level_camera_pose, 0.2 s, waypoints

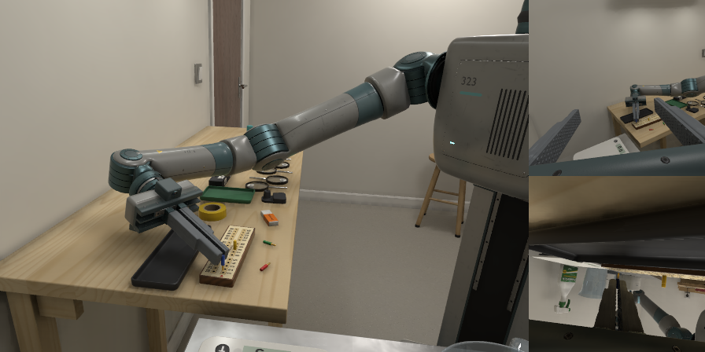R -66 302 498, 73 32 -60, 63 1 77, 4. L 248 52 246, -87 7 48, 48 1 88, 128. Camera 348, 1 32 95, 100 -3 0
R484575374573532440563501577004 L562513312413507548548501588128

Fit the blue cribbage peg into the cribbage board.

R484576375573532440563501577000 L562513312413507548548502588128
